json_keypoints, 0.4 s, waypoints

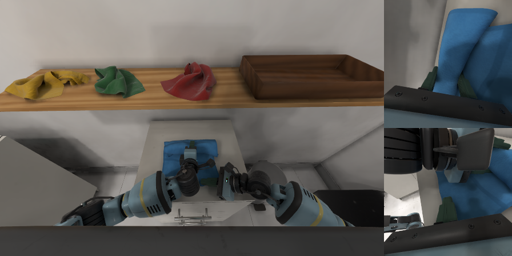R 373 -50 768, 21 83 -52, 97 -25 -1, 0. L 526 -2 789, 91 -7 -42, -42 -2 -91, 45. Base. Head 0 49. Camera 186 0 1323, 66 0 -75, 0 -100 0
{"right": {"points": [347.3, -149.9, 830.4, 362.8, -47.9, 768.3, 382.2, -52.9, 768.1]}, "left": {"points": [417.4, 7.1, 838.6, 512.5, -2.4, 759.1, 539.8, -1.1, 818.4]}, "base": [0.0, 0.0, 0.000], "head": [0.002, 0.851]}

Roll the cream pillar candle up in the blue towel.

{"right": {"points": [347.3, -161.2, 843.3, 352.3, -57.0, 780.4, 392.9, -67.6, 780.1]}, "left": {"points": [423.2, 6.1, 846.5, 513.9, -2.6, 762.8, 542.8, -1.1, 815.6]}, "base": [0.2, -0.1, 0.000], "head": [0.002, 0.849]}
